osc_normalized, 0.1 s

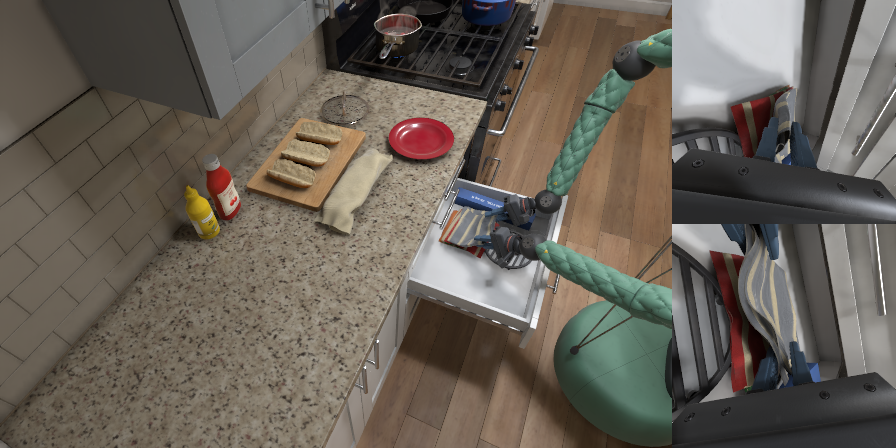R 675 -103 77, 81 26 -52, 54 0 84, 17. L 674 26 79, 83 -18 -53, 49 -20 85, 17. Base. Camera 567 1069 1366, 37 -53 -76, -87 -49 -8

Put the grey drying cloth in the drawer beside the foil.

[-0.047, -0.016, 0.013, 0.000, 0.000, 0.000, 0.69, -0.047, 0.008, 0.013, 0.000, 0.000, 0.000, 0.69, 0.000, 0.000, 0.000]
